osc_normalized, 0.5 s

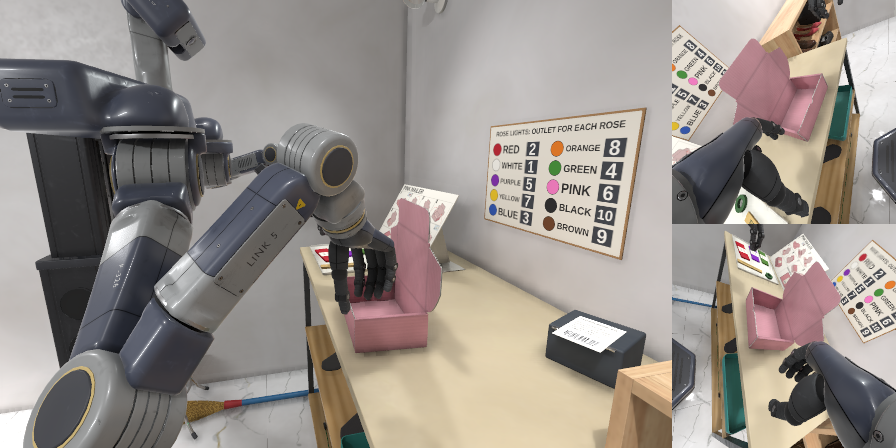R 346 -270 201, 1 0 -100, 65 76 0, 42, tips 15 18 124, 21 75 126, 4 75 126, -12 76 121, -27 77 109. L 333 209 202, 0 0 -100, -71 71 1, 96, tips 15 12 123, 24 -106 124, 6 -106 125, -10 -40 67, -21 -39 60. Base. Camera 229 -733 414, 19 96 -21, 98 -20 -2

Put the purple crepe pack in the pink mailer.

[0.000, -0.008, -0.002, 0.005, 0.001, 0.000, 0.14, 0.000, 0.000, 0.000, 0.000, 0.000, 0.000, 0.000, 0.000, 0.000, 0.000, 0.000, 0.000, 0.000, 0.000, 0.000, 0.000, -0.008, 0.002, 0.005, 0.000, 0.000, -1.00, 0.000, 0.000, 0.000, 0.000, 0.000, 0.000, 0.000, 0.000, 0.000, 0.000, 0.000, 0.000, 0.000, 0.000, 0.000, 0.007, 0.292, 0.002]
